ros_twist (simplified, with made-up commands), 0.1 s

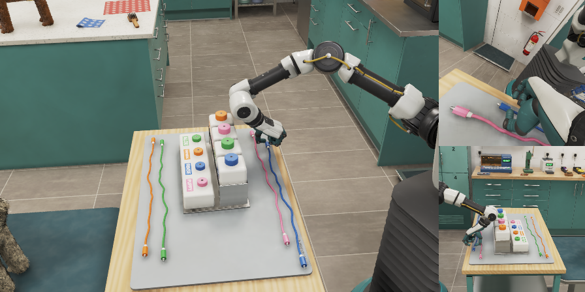R 405 -499 879, -7 -20 -98, -94 35 0, 13, tips 17 27 107, 17 67 107, 6 44 74, -10 40 66, -21 39 60. Base. Camera 1056 600 1741, -32 -76 -57, -91 40 -3

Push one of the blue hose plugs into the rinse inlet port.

twist: {linear: {x: 0.007, y: -0.005, z: -0.020}, angular: {x: 0.00, y: 0.00, z: 0.00}}
gripper: {position: 0.014}
thumb: {thumb_x: 0.000, thumb_y: 0.000, thumb_z: 0.000}
index: {index_x: 0.000, index_y: 0.000, index_z: 0.000}
middle: {middle_x: 0.000, middle_y: 0.000, middle_z: 0.000}
ring: {ring_x: 0.000, ring_y: 0.000, ring_z: 0.000}
little: {little_x: 0.000, little_y: 0.000, little_z: 0.000}
cmd_vel: {linear: {x: 0.000, y: 0.000}, angular: {z: 0.00}}
